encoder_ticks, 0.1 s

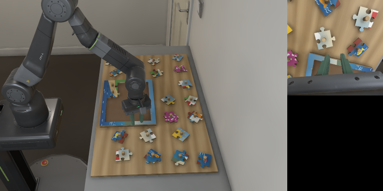R joints 4 40 90 1 50 66, 534 -101 92, 0 1 -100, -94 -34 0, 27. Torso joints 506. Base. Camera 521 -913 975, 4 74 -67, 100 -6 -1
2099,2503,3076,2054,2613,2795,27,506,0,0,2048

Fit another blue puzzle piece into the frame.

2167,2549,2992,2048,2649,2729,27,506,0,0,2048
